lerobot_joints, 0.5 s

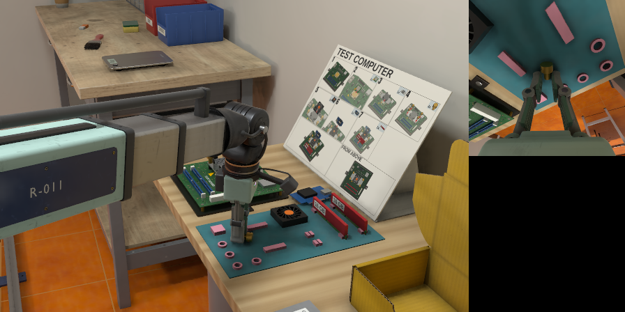R joints -33 80 95 95 2 -80 68, 579 355 18, -3 3 -100, -58 -82 0, 16. Torso joints 695. Base. Camera 205 -542 628, 34 84 -42, 93 -38 -1
{"j1.pos": -33.1, "j2.pos": 79.6, "j3.pos": 95.2, "j4.pos": 95.2, "j5.pos": 2.3, "j6.pos": -80.3, "j7.pos": 68.1, "grip.pos": 16, "t1.pos": 695.2, "forward.pos": 0.0, "left.pos": 0.0, "turn_left.pos": 0.0}

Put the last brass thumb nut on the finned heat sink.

{"j1.pos": -25.9, "j2.pos": 81.2, "j3.pos": 114.1, "j4.pos": 114.2, "j5.pos": 18.7, "j6.pos": -92.0, "j7.pos": 59.4, "grip.pos": 34, "t1.pos": 695.2, "forward.pos": -0.1, "left.pos": 0.0, "turn_left.pos": 0.0}
